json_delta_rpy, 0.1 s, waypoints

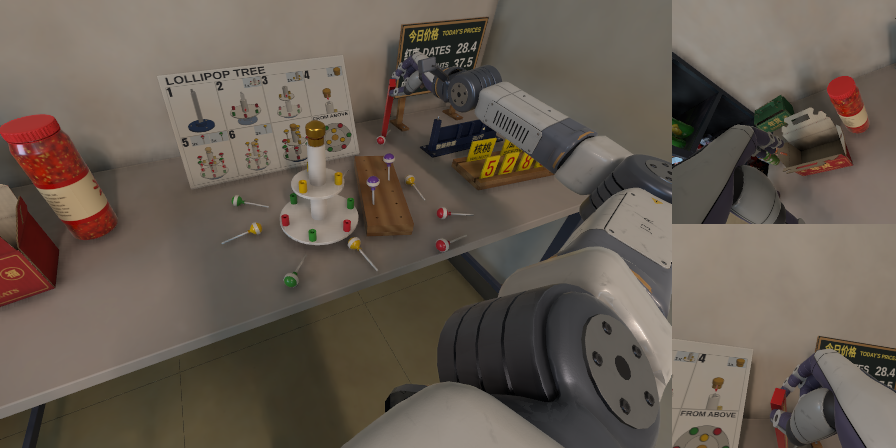R 528 -747 210, 76 0 -65, 50 -63 59, 4, tips 15 35 124, 16 63 125, 7 45 63, -10 43 56, -22 42 51. L 623 80 393, 0 0 -100, -100 0 0, 96, tips 15 12 123, 21 -106 124, 4 -106 125, -13 -107 122, -28 -104 102. Base. Head -48 42. Camera 106 -63 477, 50 -56 -66, -75 -66 0

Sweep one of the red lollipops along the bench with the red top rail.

{"right": {"position": {"x": -28.8, "y": 21.3, "z": 1.0}, "rotation": {"roll": 0.2, "pitch": 0.4, "yaw": 2.9}, "grip": 0.00, "thumb": {"thumb_x": 5.0, "thumb_y": 37.0, "thumb_z": -20.0}, "index": {"index_x": 7.6, "index_y": -39.0, "index_z": -22.0}, "middle": {"middle_x": 0.0, "middle_y": 0.0, "middle_z": -0.1}, "ring": {"ring_x": -0.3, "ring_y": -0.6, "ring_z": 0.2}, "little": {"little_x": 0.6, "little_y": -0.4, "little_z": 0.3}}, "left": {"position": {"x": -0.1, "y": 0.1, "z": 0.3}}, "base": {"forward": 0.2, "left": -0.1, "turn_left": 0.0}, "head": {"pan": 0.2, "tilt": 0.0}}
